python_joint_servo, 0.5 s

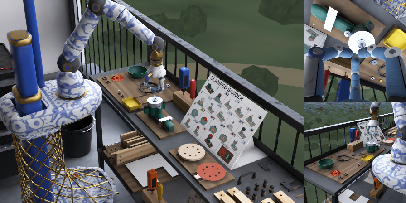R joints 26 23 -14 105 7 52 -132, 412 -268 171, 1 -1 -100, 1 100 -1, 12, tips 0 -14 132, 12 7 132, -12 7 132. Torso joints 515. Base. Camera -596 -2048 1298, 42 76 -50, 88 -48 0
arm.servo_j([0.457, 0.402, -0.237, 1.838, 0.115, 0.906, -2.311])
arm.gripper.move(0.012)
arm.move_thumb(0.000, -0.014, 0.132)
arm.move_index(0.012, 0.007, 0.132)
arm.move_middle(-0.012, 0.007, 0.132)
torso.move(0.515)
base.move(0.000, 0.000, 0.000)

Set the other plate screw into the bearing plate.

arm.servo_j([0.242, 0.238, -0.176, 2.116, 0.055, 0.790, -2.018])
arm.move_index(0.013, 0.007, 0.132)
